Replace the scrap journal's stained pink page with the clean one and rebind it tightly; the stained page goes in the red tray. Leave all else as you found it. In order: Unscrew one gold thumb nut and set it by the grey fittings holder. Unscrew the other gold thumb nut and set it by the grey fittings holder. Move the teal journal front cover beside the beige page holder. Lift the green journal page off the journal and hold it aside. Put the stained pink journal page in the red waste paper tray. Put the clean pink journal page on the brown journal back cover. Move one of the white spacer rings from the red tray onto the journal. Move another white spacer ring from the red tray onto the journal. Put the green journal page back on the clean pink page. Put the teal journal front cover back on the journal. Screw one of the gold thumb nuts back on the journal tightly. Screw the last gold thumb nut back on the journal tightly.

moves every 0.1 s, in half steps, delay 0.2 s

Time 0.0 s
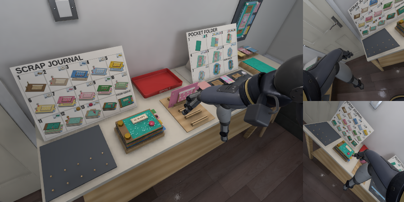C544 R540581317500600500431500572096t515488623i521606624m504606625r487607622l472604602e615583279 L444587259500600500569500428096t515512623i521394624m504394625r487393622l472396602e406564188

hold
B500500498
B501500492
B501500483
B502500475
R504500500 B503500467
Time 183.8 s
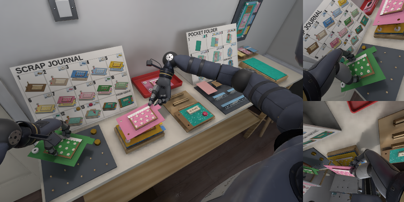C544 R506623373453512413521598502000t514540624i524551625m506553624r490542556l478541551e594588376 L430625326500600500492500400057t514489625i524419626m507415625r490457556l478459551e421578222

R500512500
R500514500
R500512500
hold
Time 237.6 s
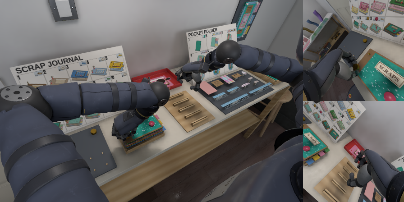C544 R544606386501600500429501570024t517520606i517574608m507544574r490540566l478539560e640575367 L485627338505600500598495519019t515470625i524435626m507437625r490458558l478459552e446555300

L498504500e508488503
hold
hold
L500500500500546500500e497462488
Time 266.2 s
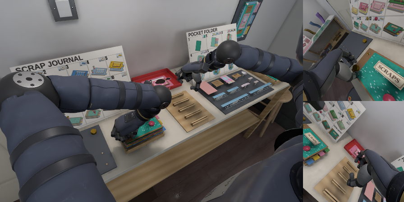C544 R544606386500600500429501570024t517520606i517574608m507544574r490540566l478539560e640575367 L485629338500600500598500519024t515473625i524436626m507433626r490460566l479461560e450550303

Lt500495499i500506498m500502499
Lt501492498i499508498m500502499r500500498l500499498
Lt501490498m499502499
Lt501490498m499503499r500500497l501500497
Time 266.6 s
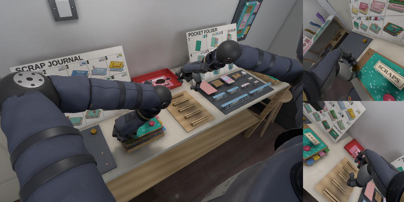C544 R544606386500600500429501570024t517520606i517574608m507544574r490540566l478539560e640575367 L485629338500600500598500519020t515472625i524438625m507437625r490460565l479461559e450551303

Lt501490497i499506498m500504498r500500497l501500498
Lt501488497i499508498m500504498r500500497l501500498
Lt501487497m500505498l500499498
Lt501486497i499509498r500499498l500499498
Lt502485496r500499498l500499498
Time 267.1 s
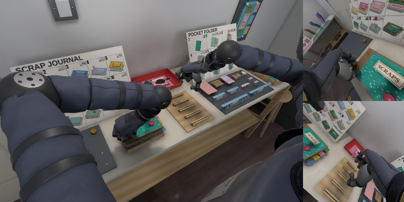C544 R544606386500600500429501570024t517520606i517574608m507544574r490540566l478539560e640575367 L485629338500600500598500519018t515471624i524439626m506438624r490460561l479460556e450551303

Lt502484495i498510497m500505498r500499498l500499498
L498502500500528500500t502483495r500499498
L498502500500574500500t502482494i498511496m500506498r499499498l500499498
L498502500500604500500t502481494r499499498e465472459
L498502500500612500500t502480493i498512496m500507497
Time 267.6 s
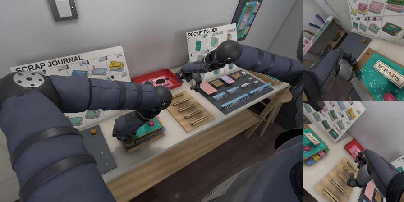C544 R544606386500600500429501570024t517520606i517574608m507544574r490540566l478539560e640575367 L485629338500600500600500504017t515471624i524439626m506438624r490458559l479459553e448549300

L500502500500614498500t502478493e446476429
L500502500500614498500t502477492i497513496
L500502500500614498500t502476492i497513495m499507497e439490406
L500502498500614500500t503475491i497514495m499508497
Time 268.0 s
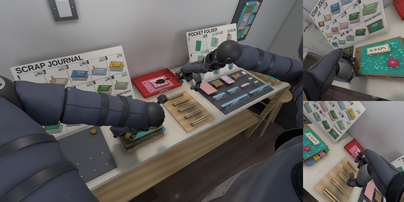C544 R544606386500600500429501570024t517520606i517574608m507544574r490540566l478539560e640575367 L485629338500600499571499430017t515471624i524439626m506439624r490458557l478458552e437544286

L500502498500610500500e458490412
L500504498500606498500t503474490i498516494m500509496r500499499e484470436
L500504498500590498500
L500502498500560498500
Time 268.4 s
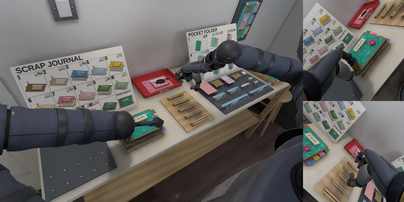C544 R544606386500600500429501570024t517520606i517574608m507544574r490540566l478539560e640575367 L485629338499600499497499400017t515470624i523438626m505439624r490458557l478458552e429540269

L502502498500536498500t502476491l500500499
L502502498498526498500
L500502498498524498500t501480493i497514495m500507497e530460520
L500502498498524500500t501478493e516480514
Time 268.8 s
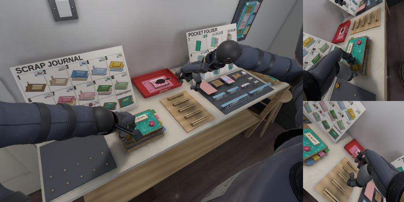C544 R544606386500600500429501571024t517520606i517574608m507544574r490540566l478539560e640575367 L485629338500600500457500410016t515470624i525439626m506439624r490457556l478458551e433531269

L500502500500526500500t501479493e498506502
L500502500500526500500e481530492
L500502500500526500500
L500502500500538500500
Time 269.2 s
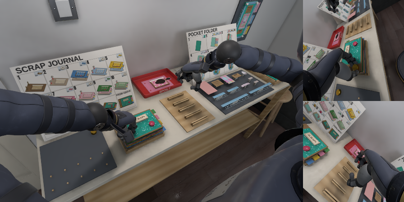C544 R544606386500600500429501570024t517520606i517574608m507544574r490540566l478539560e640575367 L485629338500600500441500419017t515470624i524438626m506439624r490457556l478458551e433531270

L498502498500554500500e454602480
L498502498498562500500
L500502498498572500500
L500502498500590500500t502478492i497515494e503564541
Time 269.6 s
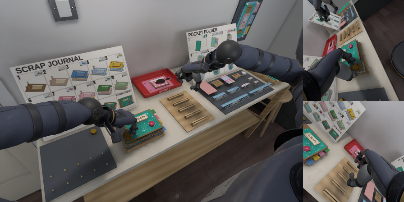C544 R544606386500600500429501570024t517520606i517574608m507544574r490540566l478539560e640575367 L485629338500600500419500441017t515470624i524438626m506439624r490457556l478458551e425549266

L498502498500604500500
L500502498500604500500t502477492i497516494e530530572
L500502500500598500500t502475491i498517494m500509497
L498502500500594500500i498517494e543514576
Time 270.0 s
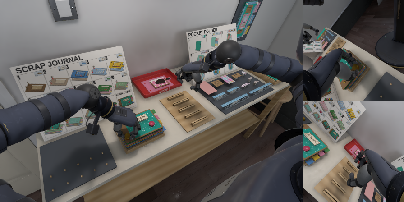C544 R544606386501600500429501571024t517520606i517574608m507544574r490540566l478539560e640575367 L485629338500600500400500504017t515470624i523438626m506438625r490457556l478458551e428560277

L498502498500594502500
L498502498500594502500t500476491e550502568
L500502500500594502500t500477492i497515495m501508497
L498502500500594502500t499478492i497514495m501507497e548494552
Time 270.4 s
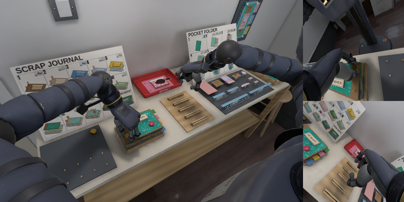C544 R544606386500600500429501571024t517520606i517574608m507544574r490540566l478539560e640575367 L485629338501600500426500567016t516470624i525440626m505439625r490457556l478458551e437562292

L498504498500594502500t499480493i497513495m501506497
L498504500500592502500t499481494m500505498e542486537
L500504500500592502500t498481494i497512496
L500504500500594502500t496479493m500506498
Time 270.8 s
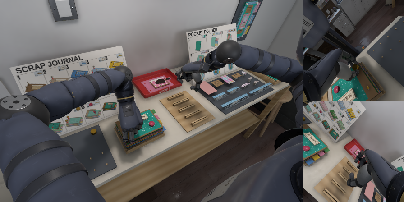C544 R544606386500600500429501570024t517520606i517574608m507544574r490540566l478539560e640575367 L485629338501600500485500599016t517470624i524440625m507438625r490457556l478458551e446560301

L500504500500584500500t496478492i498513495m500507497e520486515
L500502500500550500500t495477492
L502502498t493478492i498513495m500509496
Lt492476491i498513495m500510496
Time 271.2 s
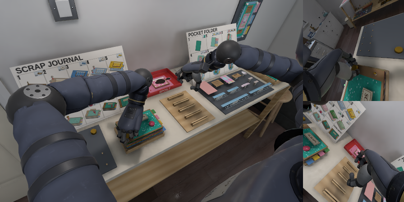C544 R544606386500600500429501570024t517520606i517574608m507544574r490540566l478539560e640575367 L485629338500600499544500590015t520469624i524441625m506438625r490457556l478458551e450558305

hold
Lt495484495i498508497m500507497
L504500497500496500500t499496499i499501500m500502499
L504498497500488500500t501501500i499497500m500499500
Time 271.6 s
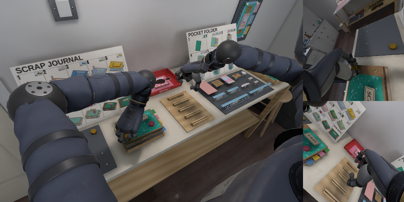C544 R544606386501600500429501570024t517520606i517574608m507544574r490540566l478539560e640575367 L484629338500600499547501588013t519469624i524443624m507438625r490457556l478458551e450557305

L504498497500474500500t500503500i500497500m500498500
L502498498502456500500t500503500i500496500m500497500
L502500500502434500500t499504500i500493500m500495500r500500501l500500501e483510488
L500500500500418500500t496506500i500491500m500495500r500502503l500501504
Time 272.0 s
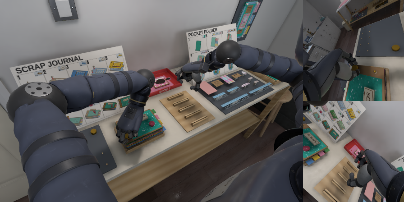C544 R544606386500600500429501570024t517520606i517574608m507544574r490540566l478539560e640575367 L485629338500600499535501594020t521472624i524439625m507436625r490457556l478458551e449559304

L500500500500412500500t496503500r500501503l500501503e467510472
L498500500502412500500t496501500r500502506l501502505
L498500500502412500500i500499500r500500504l500500503e459502459
L500500498500422498500r500500504l500500503
